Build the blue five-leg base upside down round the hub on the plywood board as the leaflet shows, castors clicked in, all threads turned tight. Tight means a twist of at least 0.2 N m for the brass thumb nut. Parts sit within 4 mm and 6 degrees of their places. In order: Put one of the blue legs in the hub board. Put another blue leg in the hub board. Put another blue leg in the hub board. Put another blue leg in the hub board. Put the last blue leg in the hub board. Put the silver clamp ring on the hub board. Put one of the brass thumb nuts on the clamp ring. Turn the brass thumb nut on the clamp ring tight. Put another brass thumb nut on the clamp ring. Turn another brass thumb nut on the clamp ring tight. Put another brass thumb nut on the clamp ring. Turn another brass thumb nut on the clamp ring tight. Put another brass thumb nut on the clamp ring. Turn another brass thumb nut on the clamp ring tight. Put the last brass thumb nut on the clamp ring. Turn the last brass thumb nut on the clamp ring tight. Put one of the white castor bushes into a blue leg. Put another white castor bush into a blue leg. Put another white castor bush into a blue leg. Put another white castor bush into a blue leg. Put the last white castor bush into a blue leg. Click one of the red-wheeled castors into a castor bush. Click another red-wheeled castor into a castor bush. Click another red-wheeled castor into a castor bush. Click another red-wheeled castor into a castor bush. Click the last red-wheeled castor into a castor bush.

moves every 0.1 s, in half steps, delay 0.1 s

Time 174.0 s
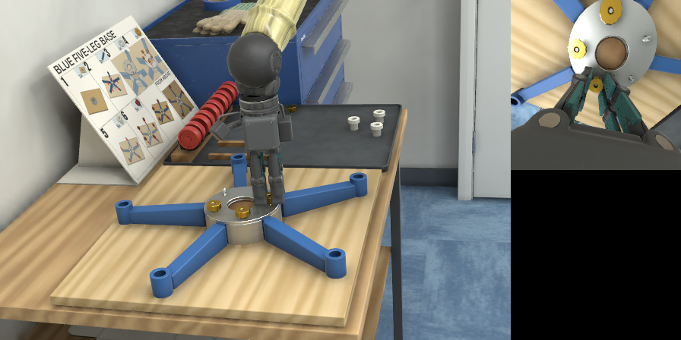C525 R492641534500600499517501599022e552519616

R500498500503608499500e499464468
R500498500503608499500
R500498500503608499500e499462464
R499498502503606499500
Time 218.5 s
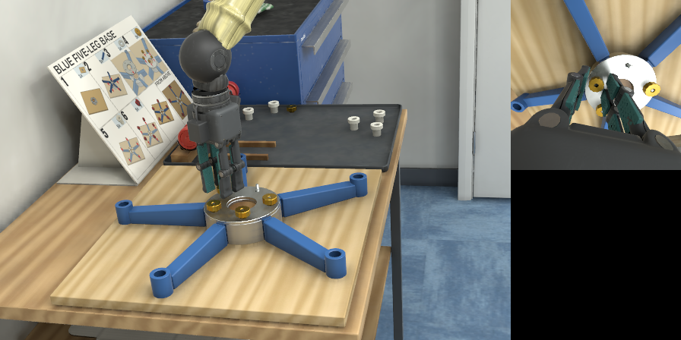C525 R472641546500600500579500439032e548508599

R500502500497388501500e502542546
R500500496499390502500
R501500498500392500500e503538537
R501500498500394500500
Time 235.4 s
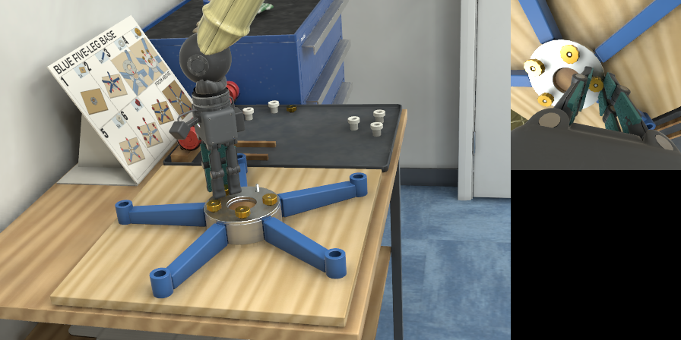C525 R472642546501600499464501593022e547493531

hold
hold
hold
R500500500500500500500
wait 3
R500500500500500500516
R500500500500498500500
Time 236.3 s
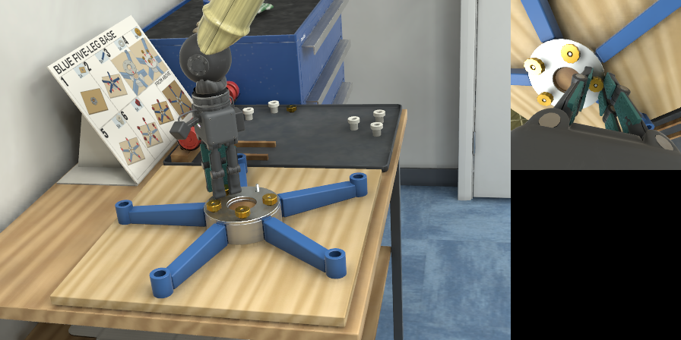C525 R472642546501600499463501593022e547493532

hold
R501500498500498500500
R501498498
R502482501
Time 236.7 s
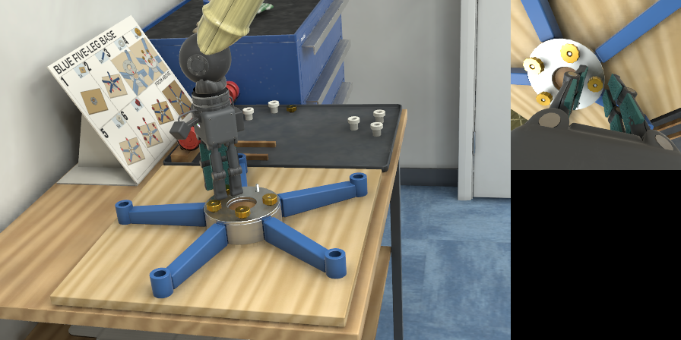C525 R472642546501600499462501592038e547493532

R503464507
R510454530
R516458557500502500500
R522466589500506500500
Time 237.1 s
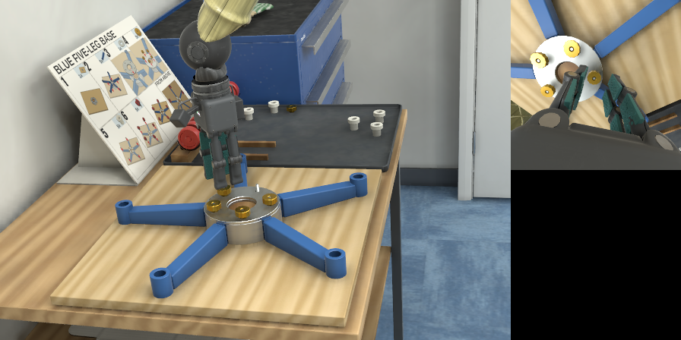C525 R473636549501600499461501592038e550488533

R529476611501510498500e515474566
R533484620502514501500
R534490623502518501500
R535494621503520499500
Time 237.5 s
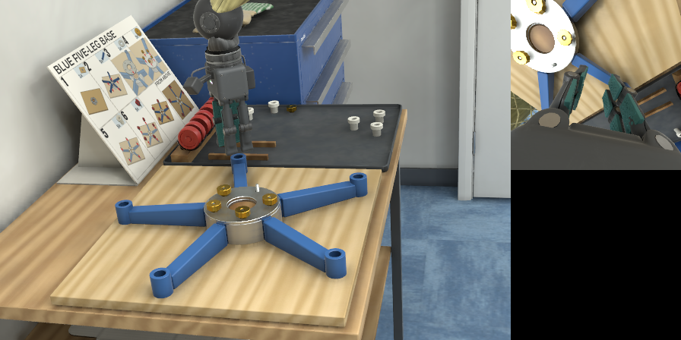C525 R479630571500600500468500595038e554482546

R533498620503520499500
R532502622503520499500e504500564
R534504623503522499500e503504566
R534506623503520499500e503508563
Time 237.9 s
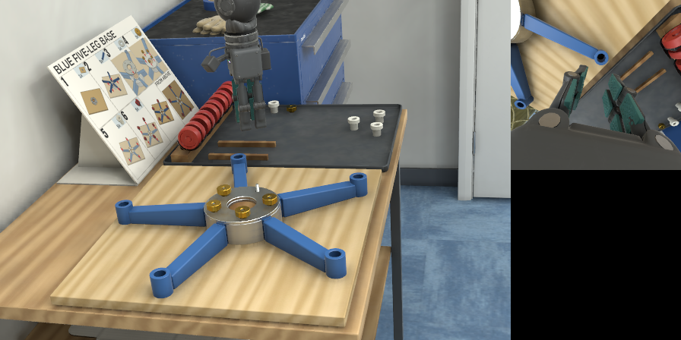C525 R486630597500600500483500598038e555481560

R533508620504520500500e501512562
R533510620504520500500
R533510620504520500500
R533512620503520499500
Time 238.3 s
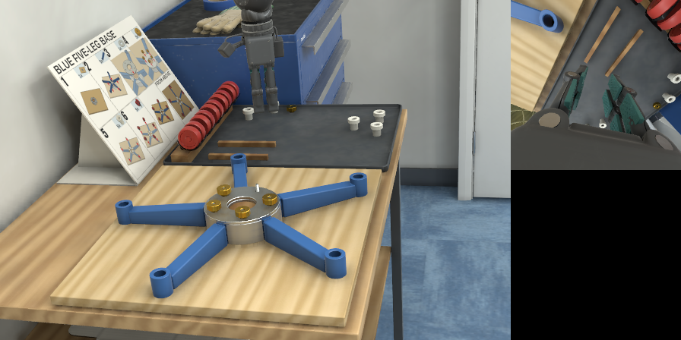C525 R494632624500600502498498600038e556484575

R533514620503520499500
R533516620504520500500e503528570
R533518620504520500500
R534522618503518499500
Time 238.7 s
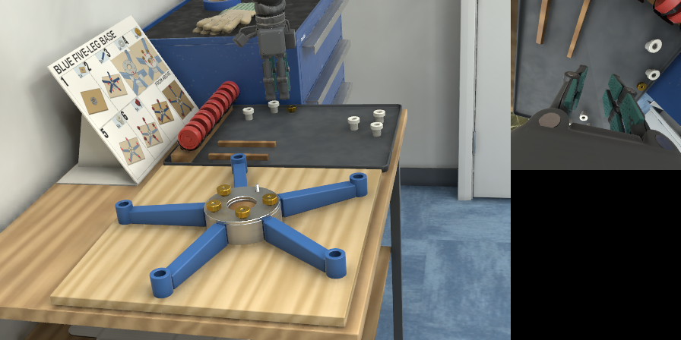C525 R501635650501600503513497599038e557489589

R530526614503516499500
R527530600502510501500
R523532580502504501500
R516530553
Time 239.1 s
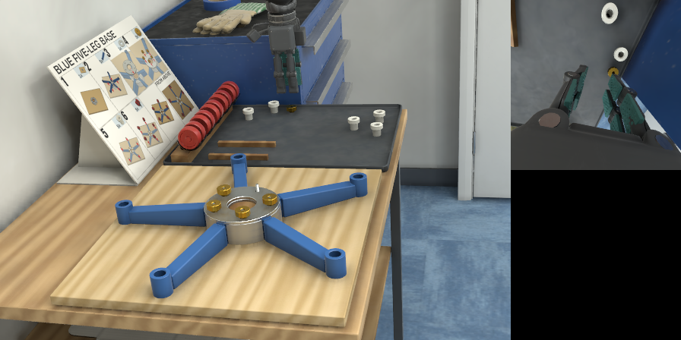C525 R508641674502600504525496597038e557498604

R507526526
R501516506
hold
hold
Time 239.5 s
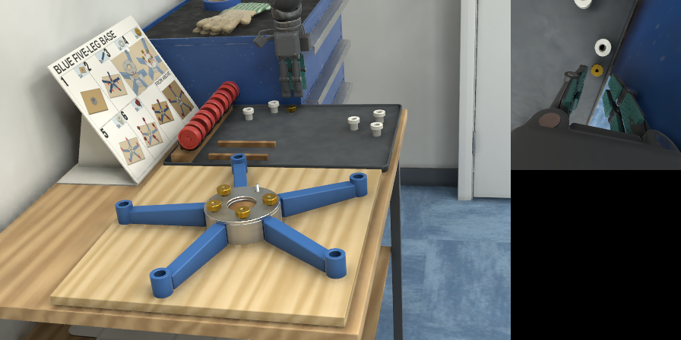C525 R510647682502600504525496597038e557504610

hold
R500498500
hold
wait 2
R501508498500504500500e501504506
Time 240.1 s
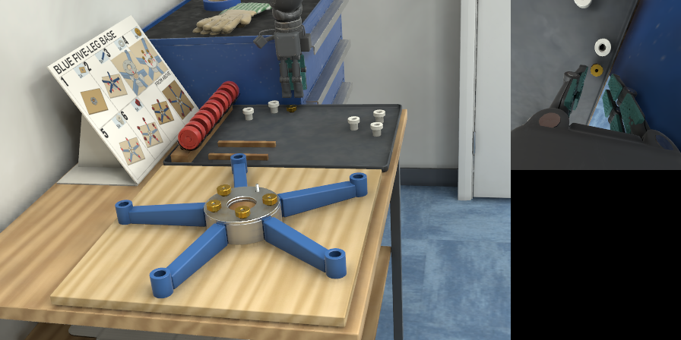C525 R510647683501600505525495597038e557503610

R503518499
R503532499
R501538498
R501534498
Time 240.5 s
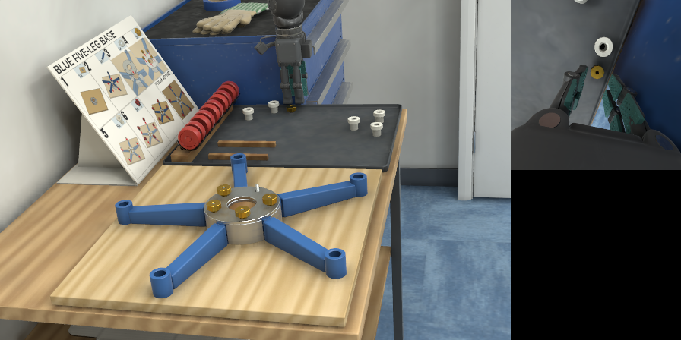C525 R510652682502600504527495596038e557506612

R501522498502502501500
R500510500
hold
hold
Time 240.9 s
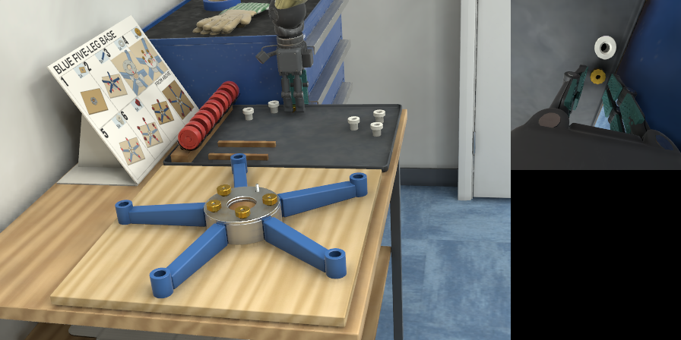C525 R511656683501600505528495596038e555510613

R501498498500500500462
hold
hold
hold
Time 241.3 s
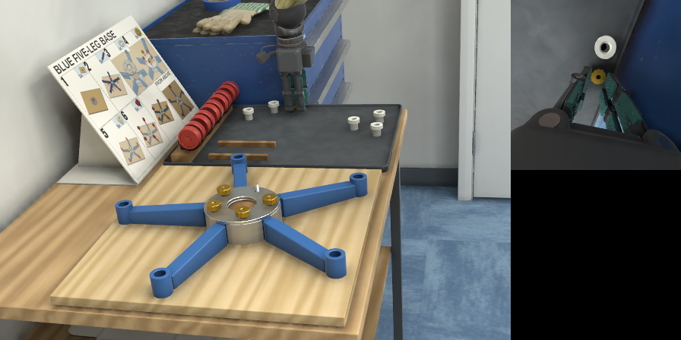C525 R511656683501600505528495596025e555510613

R499496497
R499480494
R498460485500496500500
R493450455500486500500
R489452427500470500500
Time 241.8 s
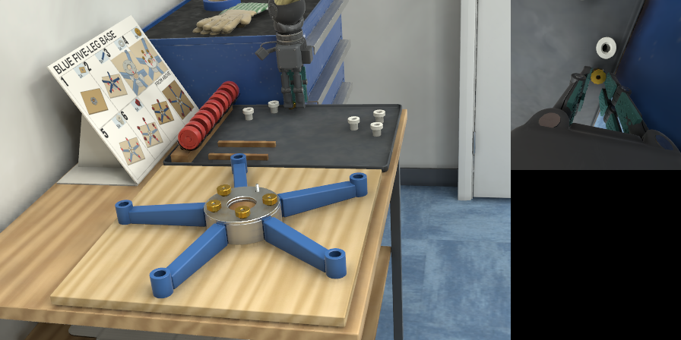C525 R510652681501600505526495596025e556506611

R490460415501438498500e528442478
R488470417499408497500
R490478430498394499500
R492484438498390499500
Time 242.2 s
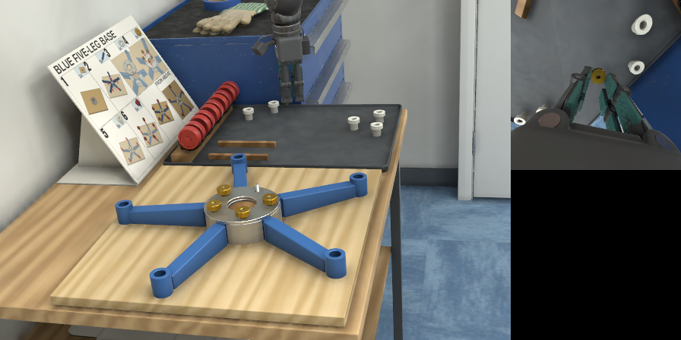C525 R508644665499600506483494598025e561494606

R491486440497390498500e553476543
R490486441498390499500e553484550
R491486443498392499500e552488549
R492486441498392499500
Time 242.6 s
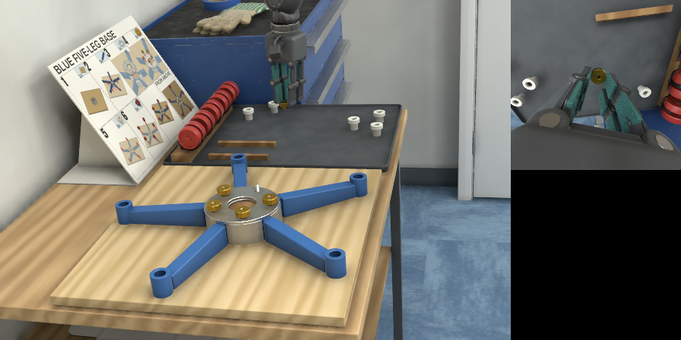C525 R506641652496600503416495554025e572488613

R491486440498390499500
R491486440497390501500
R492488441498390499500e541514554
R492488441498392499500e537522554
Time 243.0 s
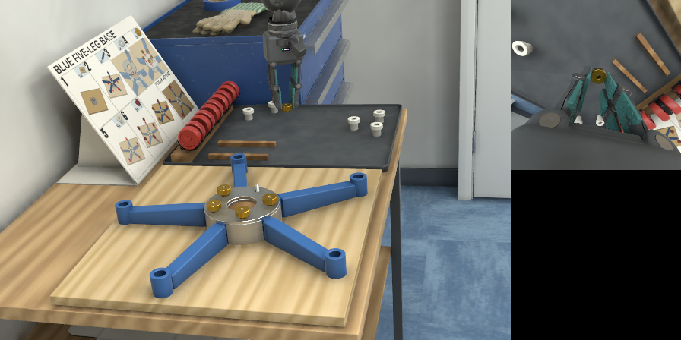C525 R504637639495600499404495474025e581488623

R492488441498392499500e530526550
R492488441497390501500
R492488441497390501500
R492490441498390499500e510532537
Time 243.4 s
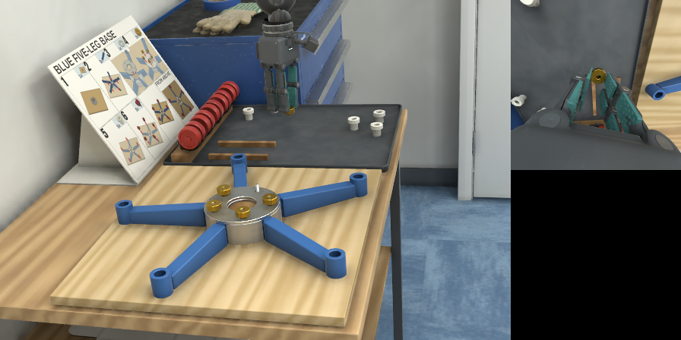C525 R502635627498600496454495411025e588493633

R491492440500390500500e504534531
R491492440499392502500e498534525
R492490441497392501500e494532520
R492490441498390499500e489530514
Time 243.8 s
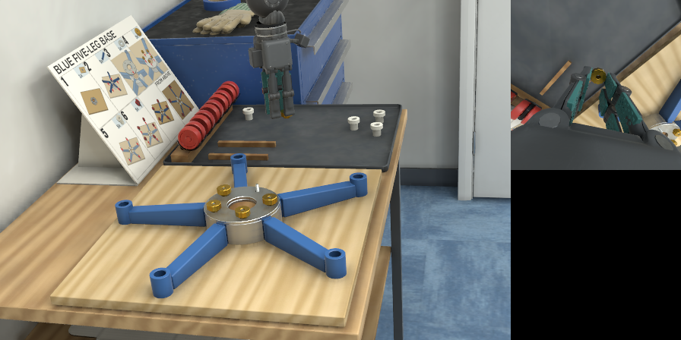C525 R500633614501600496534495406025e589499639

R492492441500390500500e485528509
R493492439498390499500e482526505
R492490441497390501500e480524502
R491492440497390501500e479522499
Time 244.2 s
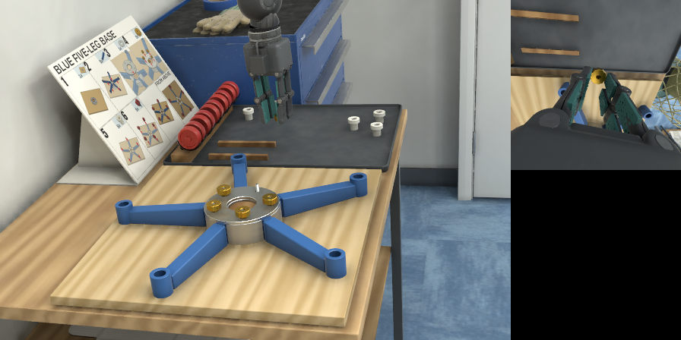C525 R498631602505600498592495462025e586505641

R491494440499390502500e477520495
R492496441500390500500e475520494
R492494441498390499500e476518492
R492494441498390499500e475518491
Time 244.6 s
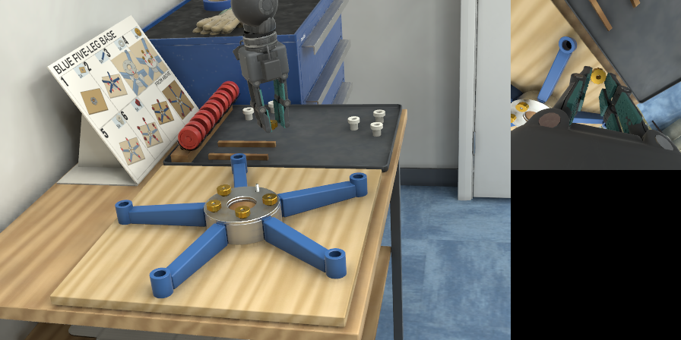C525 R496629589505600502591495542025e581510640

R491496440497390501500e475518491
R491498440499390502500e476516490
R491500440499390502500e474518488
R492502438497392501500e474520488
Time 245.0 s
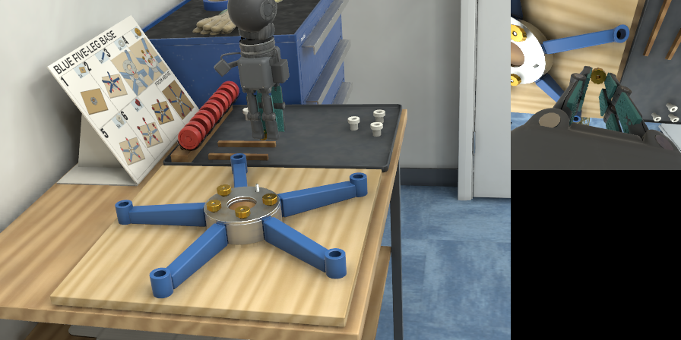C525 R494629576502600505530495595025e575513638

R490504430498394499500e468520482
R490508423500400500500e460520473
R487516419500426500500
R489524424497454501500
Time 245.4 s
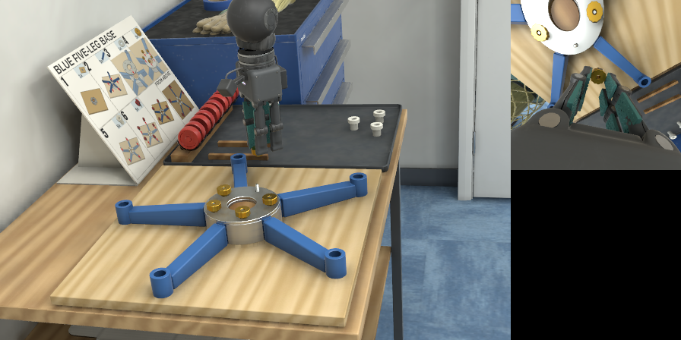C525 R491630561498600505453495588025e568517634

R494528446497478501500
R497526472
R501516491
R501504498
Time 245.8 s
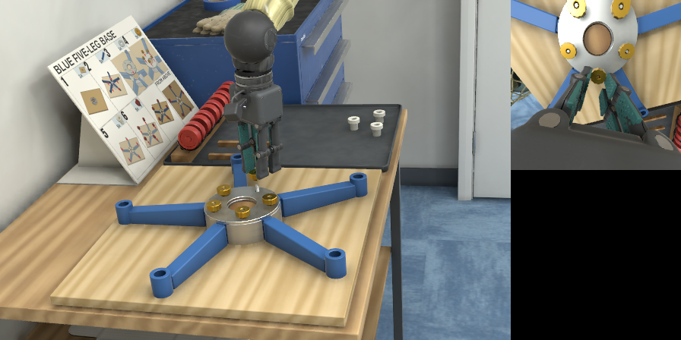C525 R489635549497600504435495576025e560520627

hold
hold
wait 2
R499500502
R499502502
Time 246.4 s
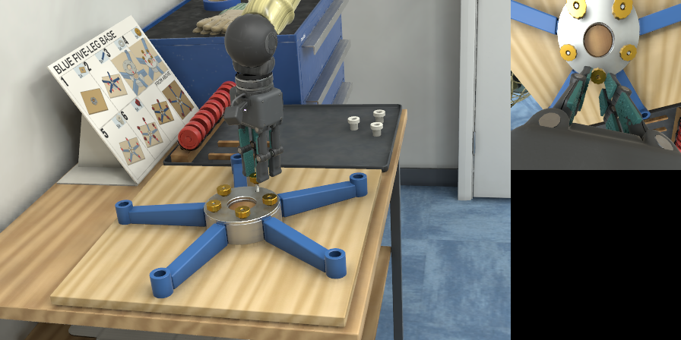C525 R489636549497600504436495576025e559520626

R499506502
R500508500
R501510498e496510502
R501510498
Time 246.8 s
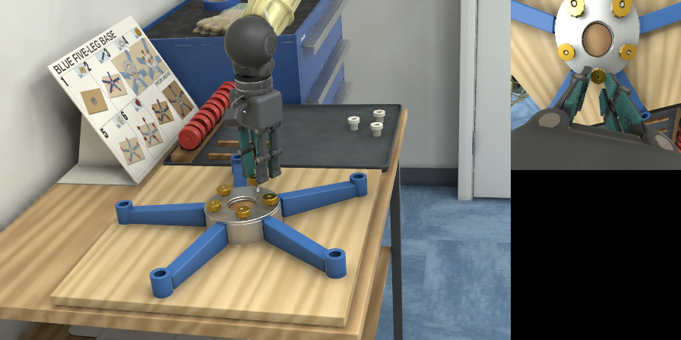C525 R489637550497600504436495577025e559521626

R500510500
R500510500
R501510498
R501508498
